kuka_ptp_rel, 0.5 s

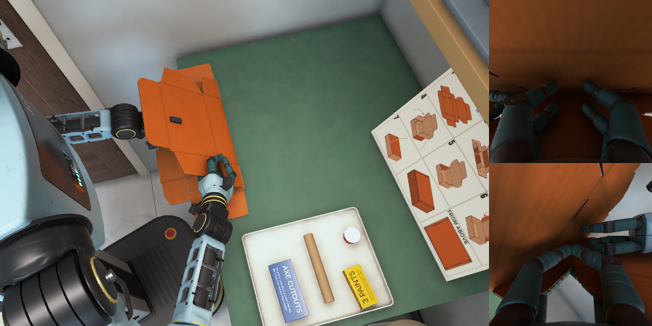R joints -4 33 -48 104 59 -14 -86, 370 19 41, 47 78 -40, -43 60 67, 0, tips 18 -5 130, 19 8 130, -19 6 130, -19 -7 131. L joints -34 12 -18 120 -4 -35 -86, 379 121 30, 72 -24 -65, 32 95 0, 35, tips 18 26 131, 19 -26 131, -19 -26 131, -19 27 131. Torso joints 763. Base. Camera 240 -383 901, 20 38 -90, 84 -54 -4

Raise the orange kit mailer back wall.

R: PTP_REL {A1 9.66, A2 3.21, A3 -2.55, A4 -3.32, A5 26.00, A6 -8.22, A7 -0.16}
L: GRIP(40.2)
L: SET_index({index_x 0.0, index_y -1.0, index_z 0.5})
